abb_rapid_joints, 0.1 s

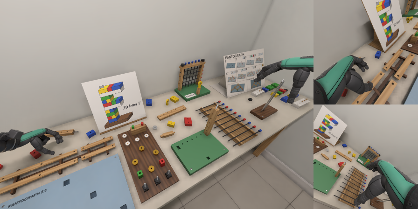R joints 31 59 8 101 77 -85 -15, 502 -398 1108, 13 7 -99, 89 44 14, 96, tips 15 -12 123, 21 106 124, 4 106 125, -13 107 122, -28 104 102. L joints -12 79 -5 90 106 -33 -7, 451 449 839, 0 -37 -93, -100 -5 2, 43, tips 15 -18 125, 24 -76 126, 6 -75 125, -10 -40 66, -21 -39 60. Torso joints 290. Base. Head 0 35. Camera 122 0 1355, 77 0 -64, 0 -100 0
T_ROB_R: MoveAbsJ [31.1,58.8,7.9,100.7,77.0,-85.4,-15.2], vmax, fine, tool0;
T_ROB_R: g_MoveTo 96.0;
T_ROB_R: Set_thumb [15.0,-12.0,123.1];
T_ROB_R: Set_index [21.1,105.6,124.2];
T_ROB_R: Set_middle [4.0,106.3,125.3];
T_ROB_R: Set_ring [-12.5,106.7,121.6];
T_ROB_R: Set_little [-28.2,104.4,102.2];
T_ROB_L: MoveAbsJ [-11.9,78.6,-5.5,89.9,106.4,-32.8,-7.3], vmax, fine, tool0;
T_ROB_L: g_MoveTo 42.8;
T_ROB_L: Set_thumb [15.3,-17.5,124.8];
T_ROB_L: Set_index [24.1,-75.6,125.9];
T_ROB_L: Set_middle [6.5,-75.1,125.0];
T_ROB_L: Set_ring [-10.1,-39.9,66.1];
T_ROB_L: Set_little [-21.5,-39.2,59.8];
Set_torso [290.0];
Set_base [0.0,0.0,0.0];
Set_head [0.0,35.4];

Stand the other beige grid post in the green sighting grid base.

T_ROB_R: MoveAbsJ [31.1,58.8,8.0,100.7,77.1,-85.4,-15.1], vmax, fine, tool0;
T_ROB_L: MoveAbsJ [5.8,75.0,-17.5,87.3,86.3,-36.6,3.8], vmax, fine, tool0;
T_ROB_L: g_MoveTo 43.3;
T_ROB_L: Set_thumb [15.4,-17.6,124.8];
T_ROB_L: Set_index [24.0,-75.7,125.9];
T_ROB_L: Set_middle [6.5,-75.2,125.0];
T_ROB_L: Set_ring [-10.1,-40.0,66.2];
T_ROB_L: Set_little [-21.6,-39.6,59.1];
Set_base [0.1,0.1,0.0];
